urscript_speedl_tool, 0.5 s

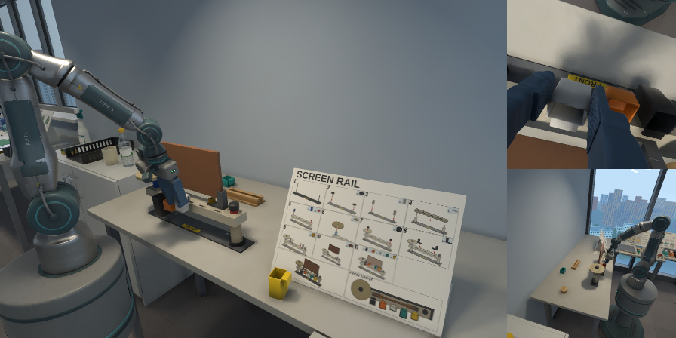R -300 451 1001, 11 98 14, -77 0 64, 43. Base. Camera 588, -2 34 94, 100 7 0

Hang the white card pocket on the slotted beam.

speedl(in_tool([-0.016, 0.003, 0.008, 0.00, 0.02, -0.02]), a=5)
rq_move(143)
set_base([0.000, 0.000, 0.000])
